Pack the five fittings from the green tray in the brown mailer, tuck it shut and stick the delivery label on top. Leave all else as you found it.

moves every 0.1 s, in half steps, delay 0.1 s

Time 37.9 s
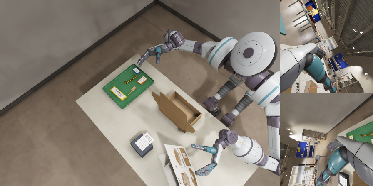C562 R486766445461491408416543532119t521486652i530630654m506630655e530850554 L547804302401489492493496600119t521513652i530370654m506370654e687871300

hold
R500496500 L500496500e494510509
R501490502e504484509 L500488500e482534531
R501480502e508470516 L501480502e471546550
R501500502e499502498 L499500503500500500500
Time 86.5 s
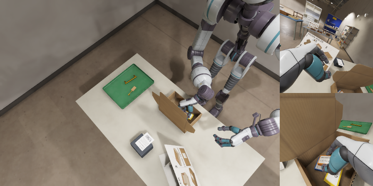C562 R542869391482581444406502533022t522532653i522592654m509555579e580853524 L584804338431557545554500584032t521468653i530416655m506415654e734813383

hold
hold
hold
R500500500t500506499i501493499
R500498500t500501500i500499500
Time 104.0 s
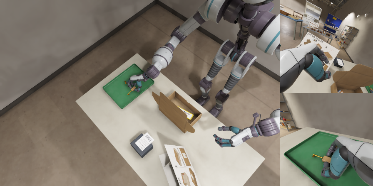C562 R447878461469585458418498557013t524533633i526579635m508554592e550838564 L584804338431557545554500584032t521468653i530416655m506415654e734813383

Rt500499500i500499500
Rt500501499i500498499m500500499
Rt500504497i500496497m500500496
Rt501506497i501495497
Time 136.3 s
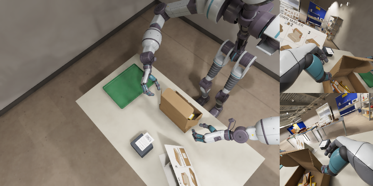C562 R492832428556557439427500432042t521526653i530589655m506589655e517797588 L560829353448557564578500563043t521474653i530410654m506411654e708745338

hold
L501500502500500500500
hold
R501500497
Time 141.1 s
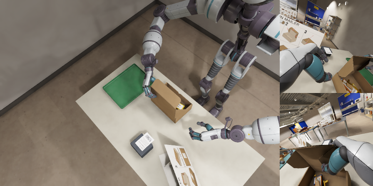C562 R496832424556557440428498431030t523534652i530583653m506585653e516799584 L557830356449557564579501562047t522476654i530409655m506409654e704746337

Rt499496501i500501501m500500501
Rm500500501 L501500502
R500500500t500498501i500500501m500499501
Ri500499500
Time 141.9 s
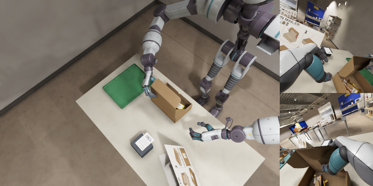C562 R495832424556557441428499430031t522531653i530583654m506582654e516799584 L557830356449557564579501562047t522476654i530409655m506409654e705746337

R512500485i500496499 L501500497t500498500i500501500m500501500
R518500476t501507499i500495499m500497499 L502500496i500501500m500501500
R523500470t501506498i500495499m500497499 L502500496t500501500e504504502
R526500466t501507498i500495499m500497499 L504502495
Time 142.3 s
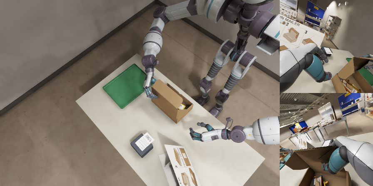C562 R498832420556557441428499430022t522536652i530579654m506579654e516800582 L557830356449557564579501562043t522473654i530411655m506410654e705745337

R527498465
R526500466t500503500m500498500 L502500496
R526498466t500503500i500497500 L502500496
R526498466t500503500i500497500m500498500 L502500496500502500500
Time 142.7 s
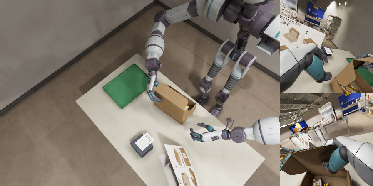C562 R503832413556557441428499430016t522540651i530576653m506577653e516805576 L558830355449557564579501562042t522473653i530411655m506410654e705746337

R526500466t501504499i500496499m500497499 L498500501
R524500467t501505499i500495499m500496499 L494500506
R520500472 L490502514
R516500480i500498500m500497500 L484500520
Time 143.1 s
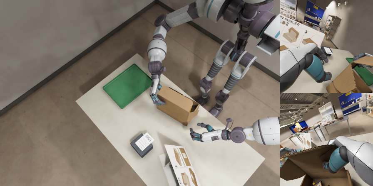C562 R509832406556557441428499430010t522543651i530572653m506575653e517810570 L557830355450557565579501561042t522473653i530411655m506410654e705746337

R508500490i500498500m500497500 L477500527
R502500496t501504500 L474500534
Rt501505499i500497499m500496499 L473500535t500497500i500504500m500503500
L472498533t500495500i500505500m500505500
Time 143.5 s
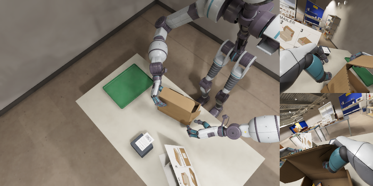C562 R510832403556558441428499430009t522543652i530571653m506574654e518812567 L552830362450557565579501561042t522473653i530411655m506410654e702748337

Rt501506499i500496500m500495499 L472500530t500495500i500505500m500505500
Ri500496499m500495498 L475500528t500496500i500506500m500505500
Rt501508498i500495499 L477500527t500496500i500506500m500505500
Rt501510497i500495498m500495498 L476500525t501496500i500506500m500505500
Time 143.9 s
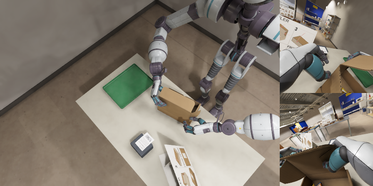C562 R510832404556558441428498430008t521543652i530570653m506573654e518812567 L547830367450557565579501561030t520468653i530418655m506417654e697751336

Rt503511497 L474502527i500506500m500505500
Rm501494497 L473504525t504494500i500506500m500505500
Rt504510497i500494497m501495498 L472506523500498500500t505493500i500506500m500505500
L473506520t507492500i500506500m500505500
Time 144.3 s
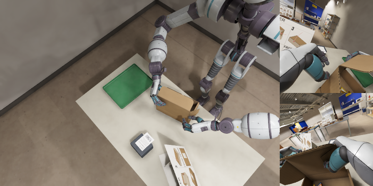C562 R509831405556558441428498431007t518545651i530571653m506574654e517811568 L544830370451558565580500560025t513469653i530425655m506423655e694751335

L474502519t510490500i500506500m500505500
L478502517t511488500i500506500m500505500
L478500514t512486500i500506500m500505500
L480502513t513485500m500505500
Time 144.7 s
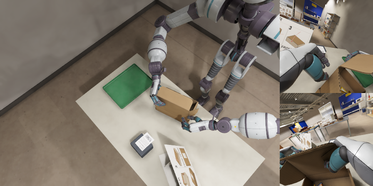C562 R508831405556558441428498431007t517546650i530572653m506575654e517811568 L542830371452558565580499560021t508472653i530432655m506429655e691750335

R515504490 L480502513t513483500m500505500
Lt514481500m500504500
Lt514479499
Lt514478499
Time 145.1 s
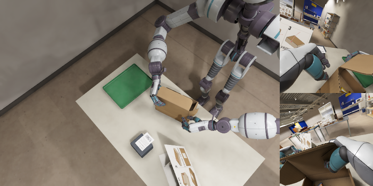C562 R508831405556558441428498431007t517547650i530572653m506575654e517811568 L542830371452559566581499559017t507472654i530436655m506435655e690749335

hold
Lt515478497i500503498m500502499
Lt515473495i500506497m500504498
Lt516468493i499509496m500505497
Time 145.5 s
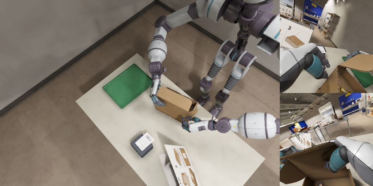C562 R508831405556558441428498431007t516547650i530573653m506575654e517811568 L541830371452559565580499559008t507465654i530438654m506436654e690750335

Lt515473494i499507497m500504498
hold
hold
hold
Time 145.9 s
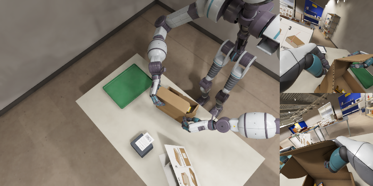C562 R508831405556558440427498431007t517546650i530574653m506574654e518811568 L541830371451559565580500560000t507453651i529446650m506437654e690751335

L491500508t514485497i500498501m501502499
L497500502t512498499i501486503m500492500
L506500494t509515501i501475504m500484501
R515504490 L514500486t509520502i501474503m500480501
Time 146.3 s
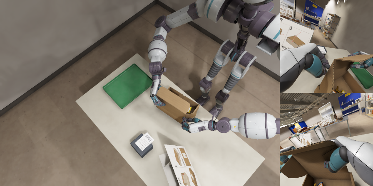C562 R508831404556558440428498431008t518546650i530574653m506574654e518812568 L542830370451559565580500560000t508453651i529438652m506432654e691752335

R515504490 L521498477t513521502i500480501m500485500
R512504492 L526502471t512516501i500487500m500489500
R509502492 L528502470t511512500i500493500
R509502489 L525502469t504502500
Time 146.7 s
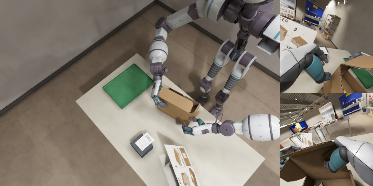C562 R511831403556558441428498430008t518546650i531573653m506574654e518813566 L546830365450558565579500561043t522476653i530413654m506413654e695751336

R513502487 L523500470501500502500t499497500
R514502488500500500500 L523500473t497495500
R514502488 L523502473t497496500
R514502488 L525502472500498500500
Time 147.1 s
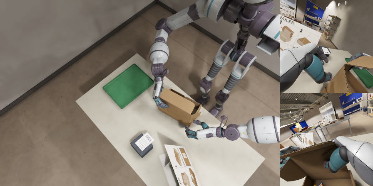C562 R513831400556558441428498430008t518546650i531573653m506574654e519814564 L551830359449557565579501561043t522475653i530411654m506411654e699748336

R513502487 L523502470
R511502488 L523500473503500501500
R509502492 L521500474e517498503
R506502494e498502497 L518502476e518500505
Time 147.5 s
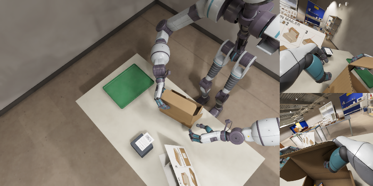C562 R516832398557558441429498430008t518546650i531573653m506574654e520816562 L556830353449556565579501562042t521473653i530411654m506411655e703746337

L515502483e511498502
L508498490e506496501
L504500495e503498501
R502502499 L501500497e500498500
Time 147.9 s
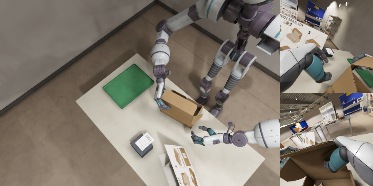C562 R516832398557558441428498430008t518546650i531573653m506574654e519816561 L559830350449556565579500562042t521473653i530411654m506411655e705746337

Le500498500
hold
L500500500500498500500t500502500i500497500m500497500
L505500504500494500500
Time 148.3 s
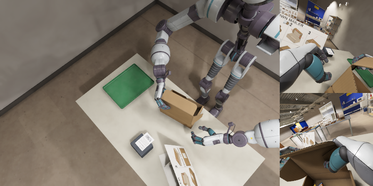C562 R516832398557557441429498430008t518546650i531573653m506574654e519816562 L559830350449556565579500562042t521473653i530411654m506411655e705746337

L512500511500492500500
Ri499492498 L520500520502486499500
L523498528502482499500
L527498533501480497500
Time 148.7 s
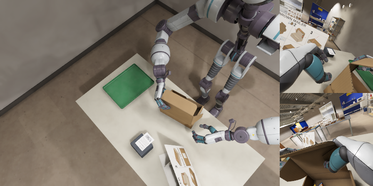C562 R516832398557557441429498430008t518546651i530573654m506574654e519816562 L561830353444556561573500568047t521475653i530408654m506408655e711749339

L525498534501480497500
L520498534502482499500e542532523
L510498534502486499500e524522515
L497496535500490500500e507520507
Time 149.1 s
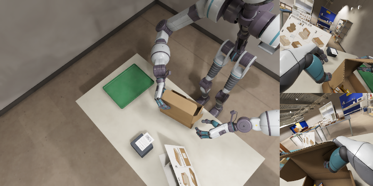C562 R516831398557557441428498430008t518546651i530573654m506574654e519816562 L566830360437557553563498577047t521475653i530408654m506408655e722756345

L488500537
L485502536
L482498531
L483500528t500501500
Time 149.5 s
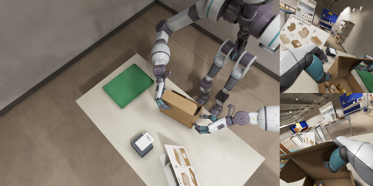C562 R516831398557557441428498430008t518545651i530573654m506574654e519816562 L564829367436557551561498579046t521475653i530408654m506408655e721760345

L480500528t500501501
L476500525
L473500520t501501501
L472500516t501501500
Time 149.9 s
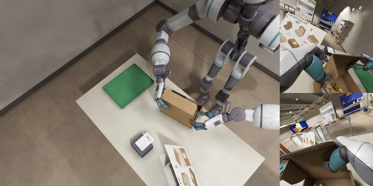C562 R516831398557557441428498430008t518545651i530573654m506574654e519816562 L559829373436557551561498579047t521475653i530408654m506408655e717763344

L472500516
L473500513
L478500510
L487500506t502501500
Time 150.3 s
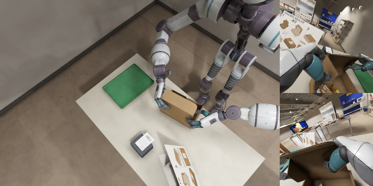C562 R516831398556557441428498430008t518545651i530573654m506574654e519816562 L554829376436557551561498579047t521476653i530408654m506408655e712766343

L493502504
hold
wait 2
Lt501500500i500502500m500503500
L498500501i500504500m500505500
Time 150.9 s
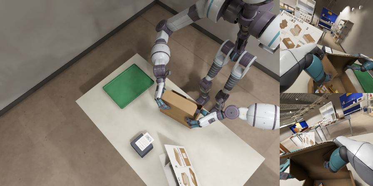C562 R516831398557557441428498430008t518545651i530573654m506574654e519816562 L553829376436557551561498579048t521477653i530408654m506408655e710767343

L494500502t501500500i500504500m500505500
L492500503t501500500i500504500m500505500e489496495
Rt504509498 L492500503t501500500i500504500m500505500
L493500504i500504500m500502500
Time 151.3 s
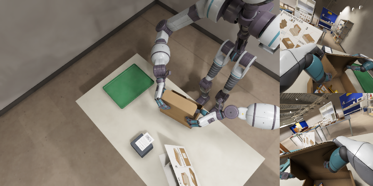C562 R516831398557557441428498430008t518545651i530573654m506574654e519816562 L552829377436557551561498579043t521476653i530413654m506414655e709767342

L492500506i500501500m500499500
L492500506t501494499i500502499m500502499
L492500503t501487499i500505499m500504499
L493500500t502483497i500509498m500506498
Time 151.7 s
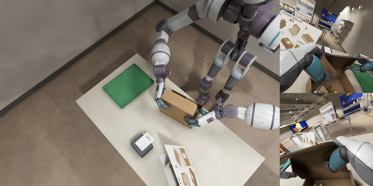C562 R516831398557557441428498430008t517545651i530572654m506574654e519816562 L550829377436557551561498579039t521475653i530415654m506415654e707767342

L493500500
L493500500t501489498i500510498m500507498
L494500502t500493499i500509498m500507499
L496500501i500509498
